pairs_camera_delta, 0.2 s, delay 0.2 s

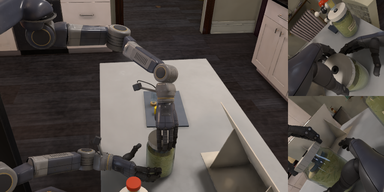R 21 227 1023, 86 -24 44, 50 50 -71, 96, tips 15 -24 116, 21 118 117, 4 118 118, -13 119 114, -28 115 94. L 59 156 999, -2 82 57, -1 -57 82, 90, tips 15 10 124, 21 -95 126, 4 -96 125, -12 -92 122, -27 -93 108. Base. Camera 856, 2 -82 -57

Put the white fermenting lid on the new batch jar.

R: position x=+0 y=+0 z=+0 thumb thumb_x=+0 thumb_y=+0 thumb_z=+0 index index_x=+0 index_y=+0 index_z=+0 middle middle_x=+0 middle_y=+0 middle_z=+0 ring ring_x=+0 ring_y=+0 ring_z=+0 little little_x=+0 little_y=+0 little_z=+0 | L: position x=-1 y=+3 z=+7 rotation rx=-1.0 ry=+29.4 rz=+20.2 grip=-15 thumb thumb_x=-1 thumb_y=-45 thumb_z=+1 index index_x=-1 index_y=+26 index_z=+0 middle middle_x=+0 middle_y=+15 middle_z=-1 ring ring_x=+1 ring_y=+7 ring_z=+0 little little_x=+0 little_y=+0 little_z=+1 | base forward=+0 left=+0 turn_left=+0.0
